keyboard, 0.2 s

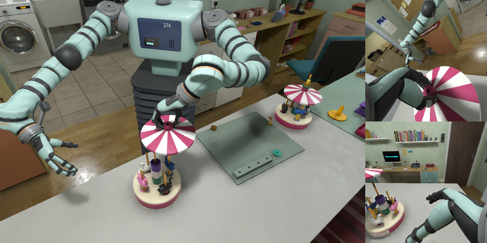R -312 511 420, 68 70 23, 30 2 -95, 81, tips 13 -10 103, 18 89 104, 3 90 105. L -32 423 476, 0 100 1, 100 0 3, 21, tips 14 -23 104, 20 -56 105, 6 -56 105. Base. Camera 711, 2 65 76, 100 -2 0

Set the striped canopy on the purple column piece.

L> a29 f4 s19 x15
